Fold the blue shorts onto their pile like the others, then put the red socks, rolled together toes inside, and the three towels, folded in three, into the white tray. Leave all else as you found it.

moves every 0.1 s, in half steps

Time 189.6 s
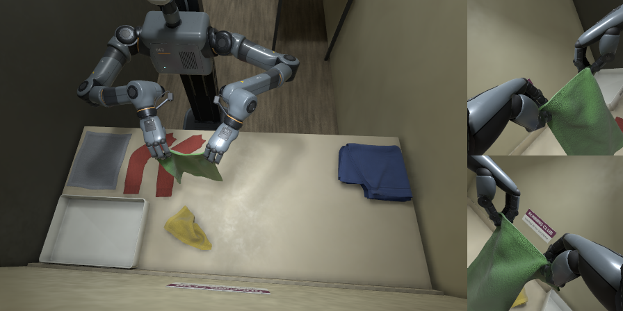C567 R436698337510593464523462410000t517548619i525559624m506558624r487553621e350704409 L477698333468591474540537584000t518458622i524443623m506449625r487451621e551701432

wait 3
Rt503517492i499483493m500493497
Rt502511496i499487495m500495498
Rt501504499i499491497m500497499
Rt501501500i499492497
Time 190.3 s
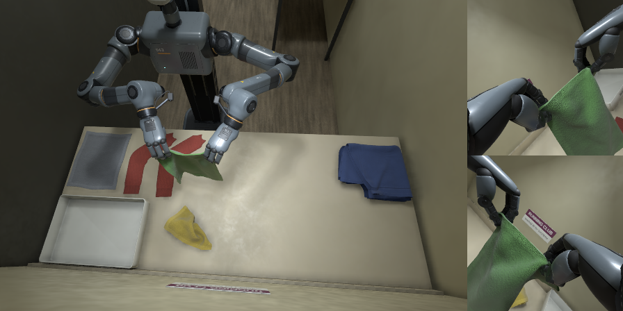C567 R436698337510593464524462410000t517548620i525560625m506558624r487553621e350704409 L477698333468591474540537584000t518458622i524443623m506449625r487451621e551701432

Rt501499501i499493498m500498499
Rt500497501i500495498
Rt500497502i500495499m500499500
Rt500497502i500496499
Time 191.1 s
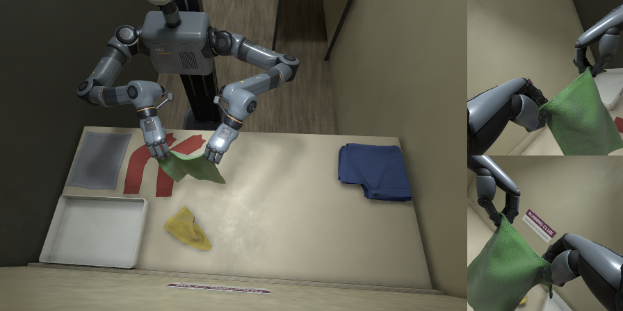C567 R436698337510593464524462410000t517541623i524558624m506558624r487553621e350704409 L477698333468591474540537584000t518458622i524443623m506449625r487451621e551701432

R493500501r500499500
R490500501
R490500501
R491500502
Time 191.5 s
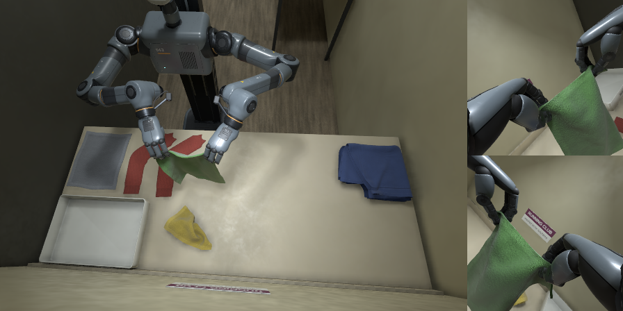C567 R435698337510593464524462410000t517541623i524558624m506557625r487552621e349704410 L477698333468591474540537584000t518458622i524443623m506449625r487451621e551701432

R491500502
R491500502
R491500502
R490500501
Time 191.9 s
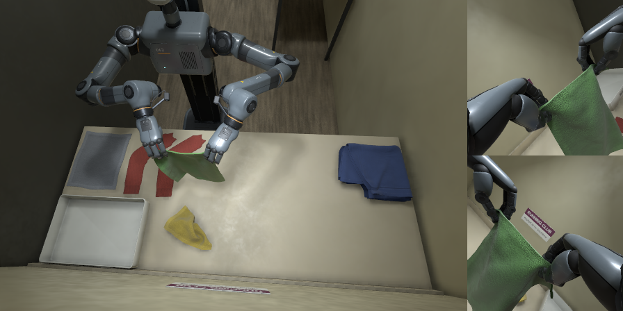C567 R432698338510593464524462410000t517541623i524558624m506557625r487552621e347705411 L477698333468591474540537584000t518458622i524443623m506449625r487451621e551701432

R490500501
R490500501
R490500501
R491500502
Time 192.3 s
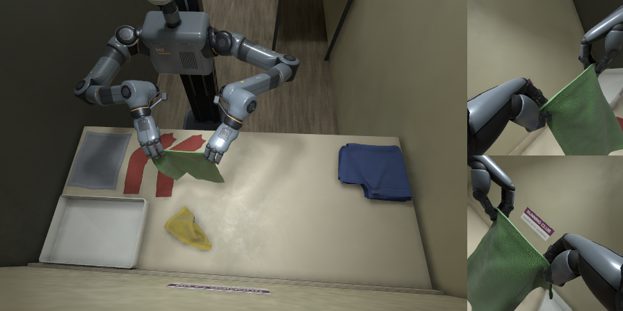C567 R430698338510593464524462410000t517541623i524558624m506557625r487552621e346705411 L477698333468591474540537584000t518458622i524443623m506449625r487451621e551701432

R491500502
R490500501
R490498501
R493498501
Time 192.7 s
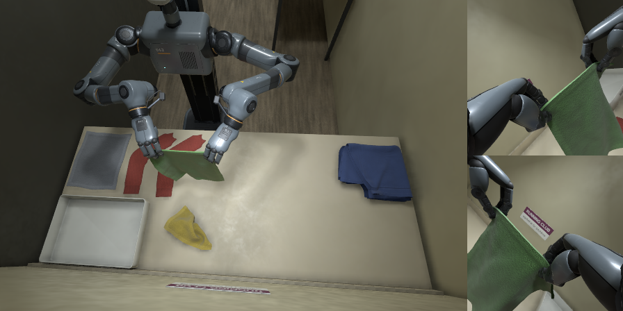C567 R428698338510593464524462410000t517540623i524558624m506557625r487552621e344706412 L477698333468591474540537584000t518458622i524443623m506449625r487451621e551701432

hold
hold
hold
hold
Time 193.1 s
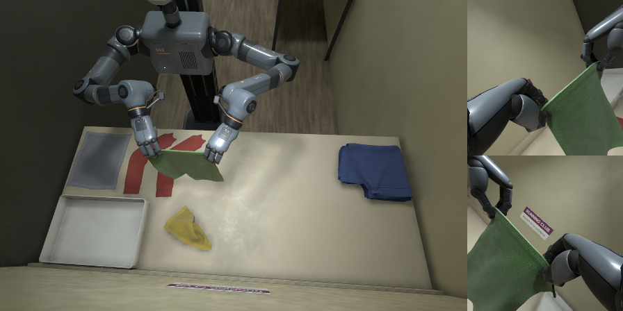C567 R428698338510593464524462410000t517540623i524558624m506557625r487552621e344706412 L477698333468591474540537584000t518458622i524443623m506449625r487451621e551701432

hold
hold
hold
hold
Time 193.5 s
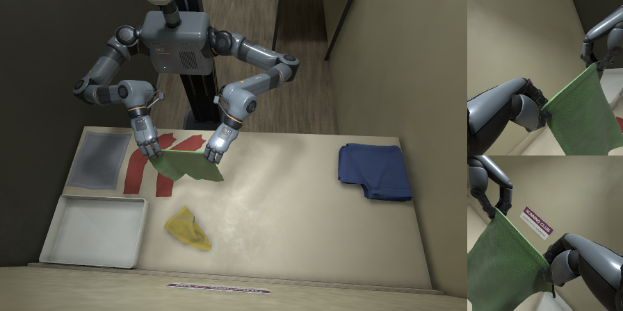C567 R428698338510593464524462410000t517540623i524558624m506557625r487552621e344706412 L477698333468591474540537584000t518458622i524443623m506449625r487451621e551701432

hold
hold
hold
hold
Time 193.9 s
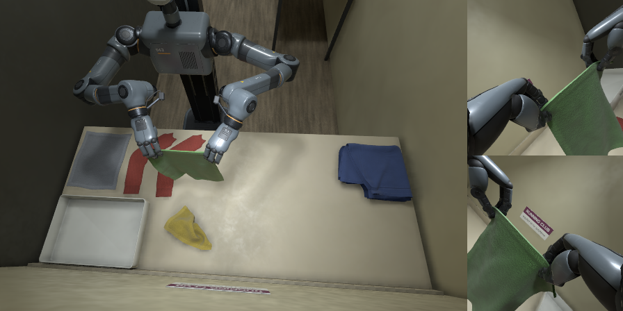C567 R428698338510593464524462410000t517540623i524558624m506557625r487552621e344706412 L477698333468591474540537584000t518458622i524443623m506449625r487451621e551701432

hold
hold
hold
hold
hold
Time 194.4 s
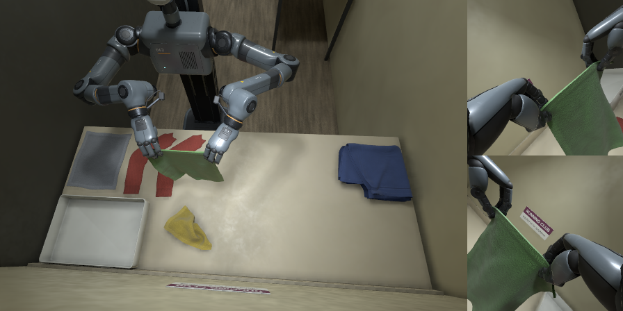C567 R428698338510593464524462410000t517540623i524558624m506557625r487552621e344706412 L477698333468591474540537584000t518458622i524443623m506449625r487451621e551701432

hold
hold
R499500501
R496500501
R493500501
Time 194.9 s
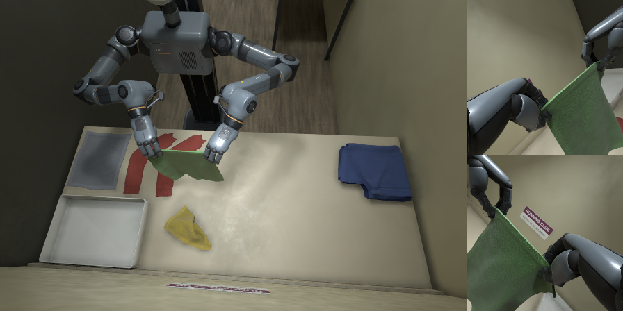C567 R428698338510593464524462410001t517540623i524558624m506557625r487552621e344706413 L477698333468591474540537584000t518458622i524443623m506449625r487451621e551701432

R490500501
R489500502
R489500502t500501500
R490500501
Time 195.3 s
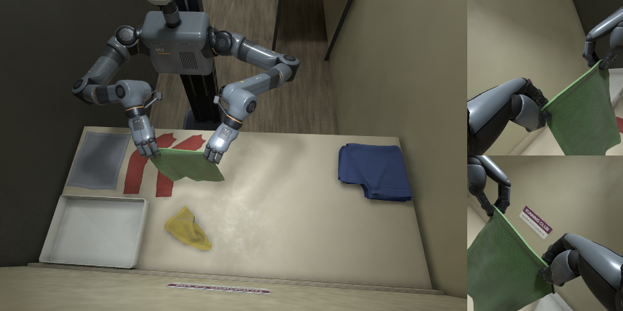C567 R426698338510593464523462410001t517540623i525558625m506557625r487552621e342706413 L476698333468591474540537584000t518458622i524443623m506449625r487451621e551701432

R490500501
R490498501
R490498501m500499500
R491500502
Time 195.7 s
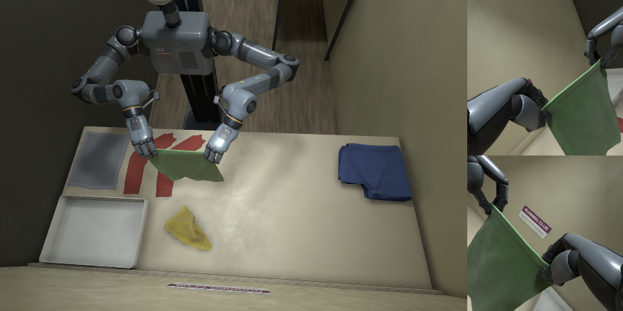C567 R424698338510593464523462410001t517540623i524558625m506557625r487552621e341706414 L477698333468591474540537584000t518458622i524443623m506449625r487451621e551701432

R491502502
R490500501i500497500r500499500
R489500502
R490500501
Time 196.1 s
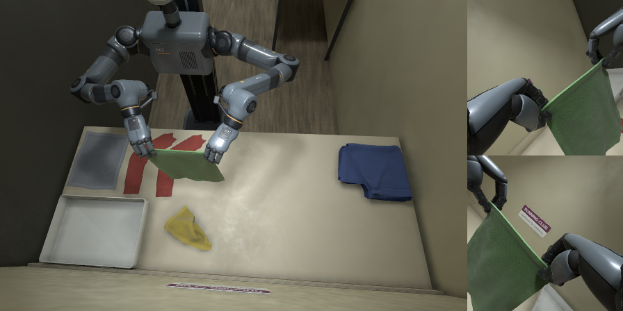C567 R422699339510593464524462410001t518540624i524558625m506557625r487551621e339707415 L477698333468591474540537584000t518458622i524443623m506449625r487451621e551701432

R493498501t500502499m500499499
hold
Ri500496499
R500500500m500499500
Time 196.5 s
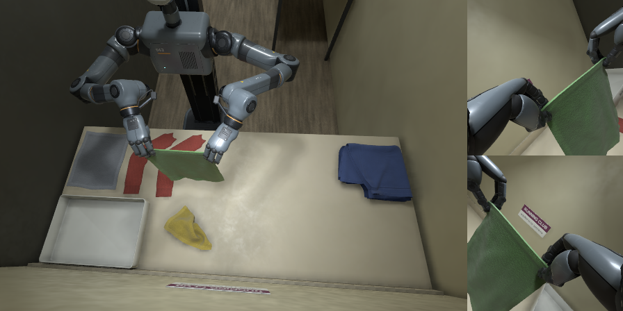C567 R421698339510593464524462410001t518540623i524558625m506556624r487551621e339707416 L476698333468591474540537584000t518458622i524443623m506449625r487451621e551701432

hold
hold
Rt500506498i500495498m500498499
Rt501517494i499489496m500495498
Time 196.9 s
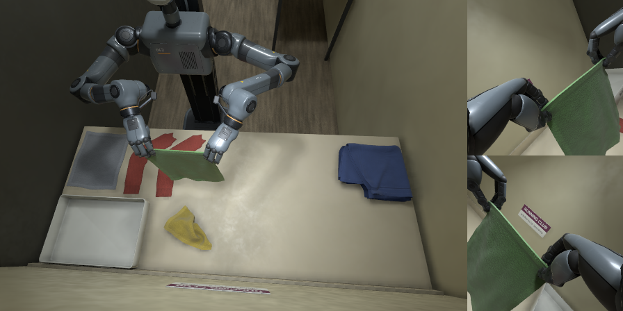C567 R421699339510593464524462410000t518540623i524557625m506556624r487551621e339707416 L476698333468591474540537584000t518458622i524443623m506449625r487451621e551701432

R501498501t503528487i499482492m500491496
R503498500t504534482i498478490m500489495
hold
Rt505533482
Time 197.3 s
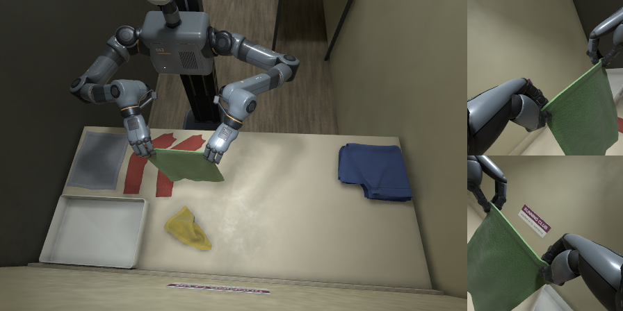C567 R422699339510593464524462410000t517543623i524557625m506556624r487551621e339707415 L476698333468591474540537584000t518458622i524443623m506449625r487451621e551701432

Rr500499500
hold
hold
hold
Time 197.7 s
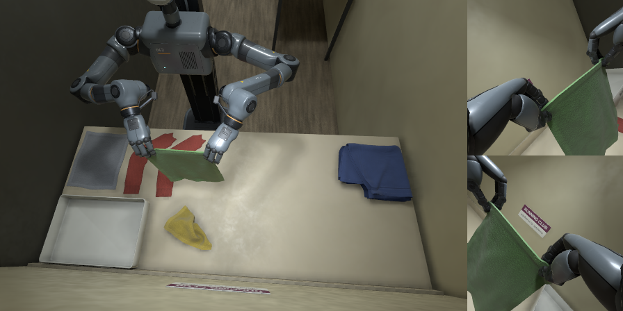C567 R422698339510593464524462410000t517543623i524557625m506556625r487550621e339707415 L476698333468591474540537584000t518458622i524443623m506449625r487451621e551701432

hold
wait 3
B500500501
B500500511
B500500528
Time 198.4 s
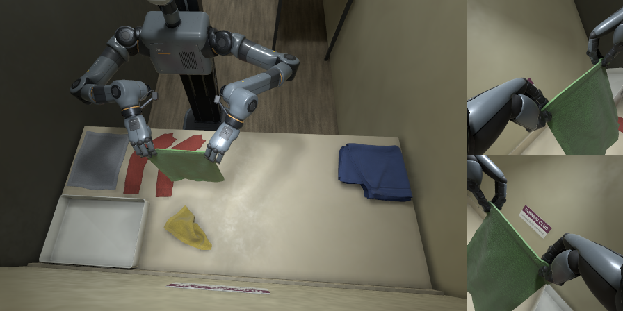C567 R424699339511593464525462411000t517543623i524557625m506556625r487550621e340707415 L479698334469591474539537584000t518458622i524443623m506449625r487451621e552701433

R504500502 L504500502 B500500547
L510500502 B500500560
R510498502 B500500565
L506498503500498500500 B500500562
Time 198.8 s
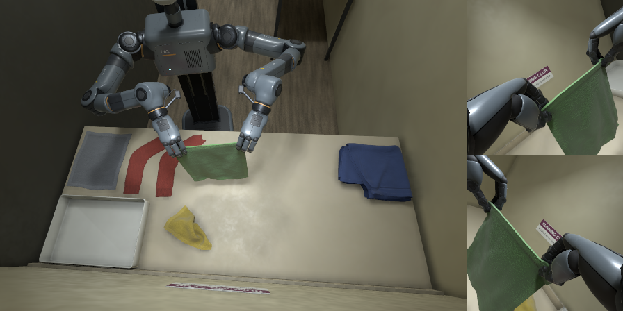C567 R453699339517593466541462417000t517543623i524557625m506556625r487550621e354707400 L508698345474591469523537590000t518458622i524444623m506449625r487451621e560701453

B500500553
R492500500 B500500540
Re493494501 L496500498 B500500523
L494500497
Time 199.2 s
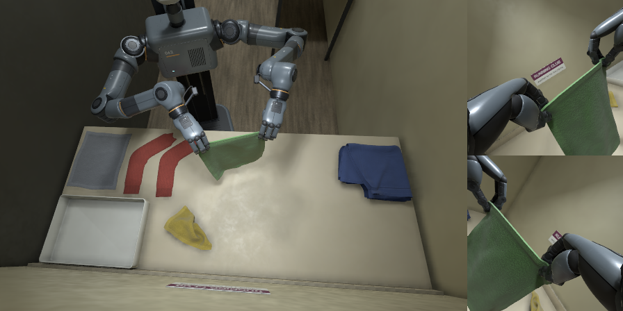C567 R469698342520593468549462422000t517543623i524557625m506556625r487550621e367706390 L523698354478591466512537592000t518458622i524444623m506449625r487451621e564701470

R494500497
hold
hold
R499498501
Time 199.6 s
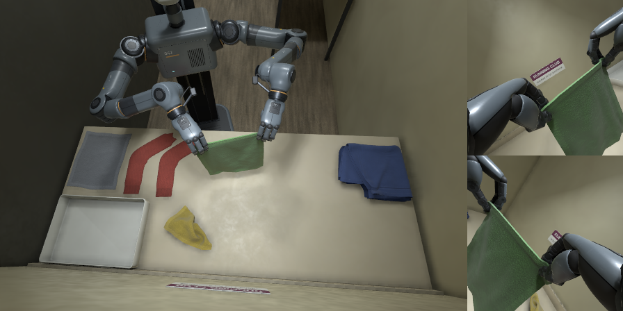C567 R468699342520593468549462421000t517543623i524557625m506556625r487550621e366706391 L521698353478591466513537592000t518458622i524444623m506449625r487451621e564701469

hold
hold
hold
hold
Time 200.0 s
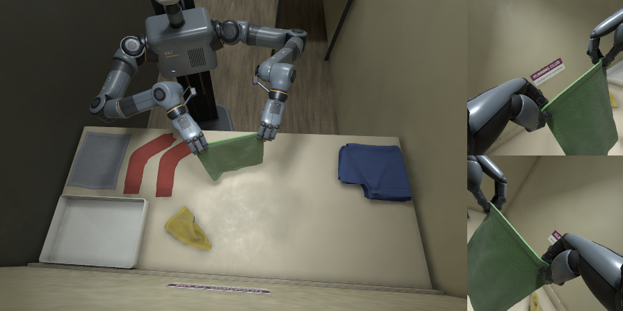C567 R468698342520593468549462421000t517543623i524557625m506556625r487550621e366706391 L522698353478591466513537592000t518458622i524444623m506449625r487451621e564701469

L500500500
hold
hold
R500502494500502500500 L502502493
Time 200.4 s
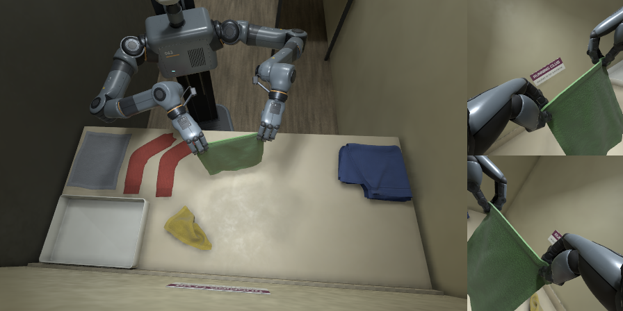C567 R468698342520593468549462421000t517543623i524557625m506556625r487550621e366706391 L522698353478591466513537592000t518458622i524444623m506449625r487451621e564701469

R502506487 L504506486499500499500
R505512479499504499500 L507510475497500497500
R507516472497506500500 L507514466497500497500
R509516471497506500500 L508516464497500497500
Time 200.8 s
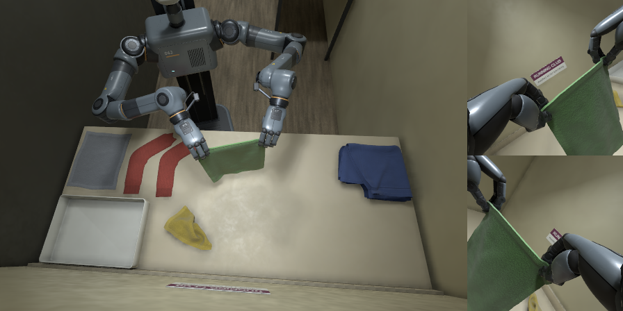C567 R469701337519592466546461420000t517543623i524557625m506556625r487550621e368707390 L523701347479591465514538591000t518458622i524444623m506449625r487451621e563703465

R506514471497506497500 L506516462496500496500
R504516472497508497500 L506516465496498496500
R504516472497508500500 L506516465496498496500
R507516472497506500500 L508516464496500496500
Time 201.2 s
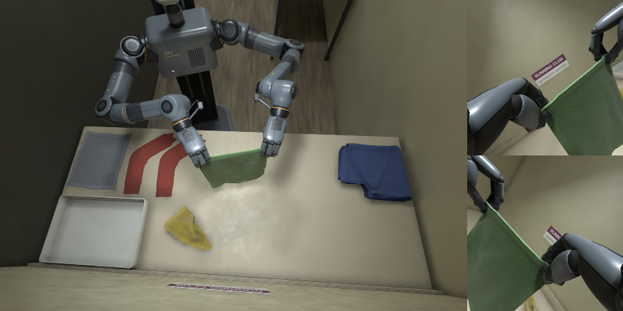C567 R470704330518591464541459418000t517543623i524557625m506556625r487550621e370709390 L524704338482591462514540590000t518458622i524444623m506449625r487451621e561706459

R509516471497506500500 L509516465496500496500
R507516472499506499500 L507514466
R507514472497506497500 L507514466496500498500
R507514472496506498500 L508514464494500497500
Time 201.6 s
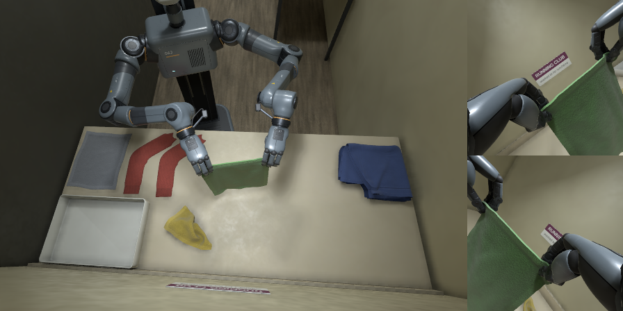C567 R472708324517591461537458417000t517543623i524557625m506556625r487550621e374710389 L526708330484590460515542589000t518458622i524444623m506449625r487451621e558708453

R506512471497506500500 L508514464496498496500
R509510471499506499500 L509512465
R509510471499504499500 L509510465497500497500
R509510471497504500500e514496498 L509508462496500496500
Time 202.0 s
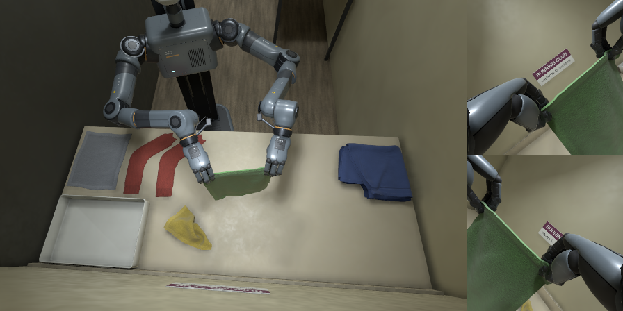C567 R473711317516590460533457416000t517543623i524557625m506556625r487550621e377711389 L528710322486590458516544589000t518458622i524444623m506449625r487451621e555710447

R509510471497506500500e517496498 L508510461
R507510469497506497500e517498498 L508512464497498497500
R506514471499506499500 L508514464496498496500
R507516475497506500500 L507516466494500497500
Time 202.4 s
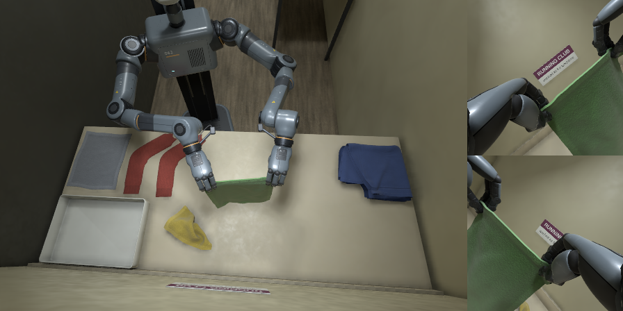C567 R475713311515589458530455416000t517543623i524557625m506556625r487550621e381710388 L529713315489589457516545588000t518458622i524444623m506449625r487451621e550710441

R507520478496508498500 L507522472496500496500
R505528488 L504528486
R501536499499504499500 L501534499497498497500
R498536510 L498536510
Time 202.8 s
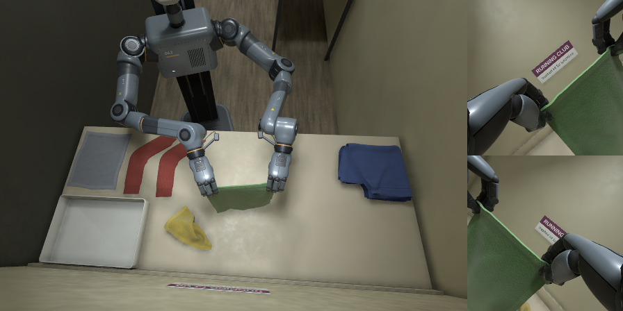C567 R476720308514588455525453415000t517543623i524557625m506556625r487550621e384713389 L530720311491589455517546587000t518458622i524444623m506449625r487451621e549713439

R498536518 L499536517
R497532524 L499532523
R497530527501500501500 L497530527
R497526530 L498526531503502500500e518506529
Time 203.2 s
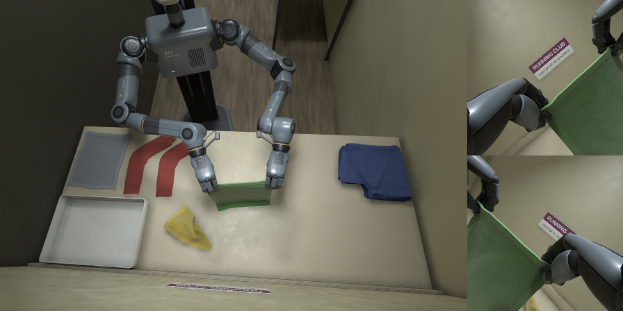C567 R476727313513589456526454415000t517543623i524557625m506556625r487550621e381718390 L530727316491589455517546587000t518458622i524444623m506449625r487451621e551717444

R497522532503500500500 L498522534e520502531
R497520535504500502500 L497520535503500500500
R497518535504500502500e487506504 L497520535504500499500
R495522534 L497520532504500499500
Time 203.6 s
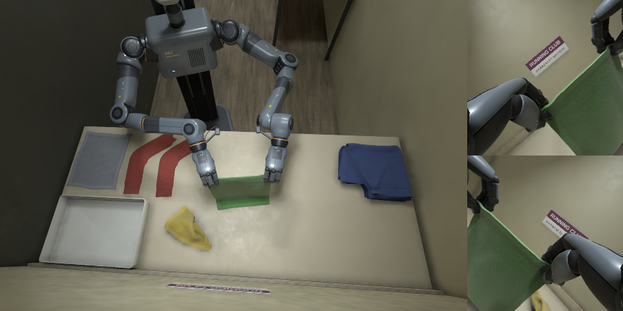C567 R475732321513590458526456414000t517543623i524557625m506556625r487550621e379721391 L529732324492590457518544588000t518458622i524444623m506449625r487451621e555718451

R496524531504500502500 L496522531
R497526532 L497526532503500500500
R498526531 L498526531504500499500
R498526531503500500500 L498526531
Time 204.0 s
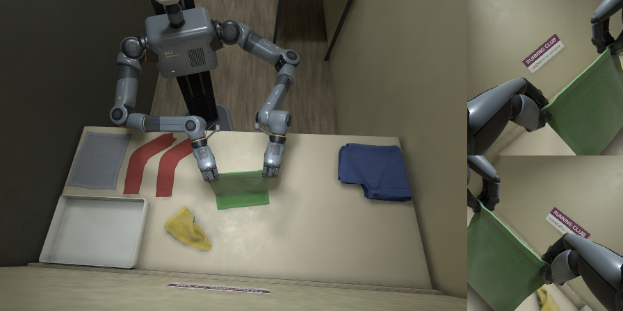C567 R475738328512590459526457413000t517543623i524557625m506556625r487550621e376724393 L529737330492591459518542589000t518458622i524444623m506449625r487451621e558720457

R498526531504500502500 L498526531503500500500
R497526530504500502500 L498528531503500500500
R499524528 L500526530503500500500
R499526528503500500500 L499526528503500500500
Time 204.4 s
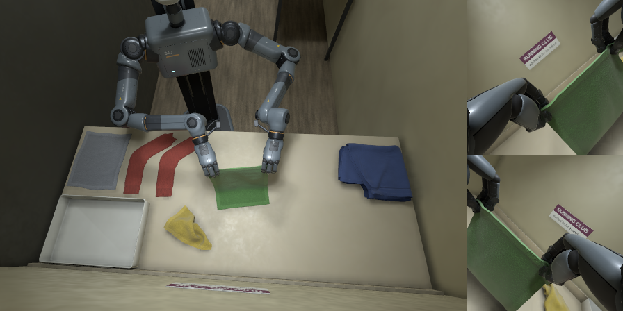C567 R475743334512591461526459412000t517543623i524557625m506556625r487550621e375728394 L529743337492591460517540590000t518458622i524444623m506449625r487451621e560722463

R497528530504500502500e493508504 L497528530504502499500
R497528530 L497528530
R497528530504500502500 L497528530503500500500
R498528531 L499528528504500499500
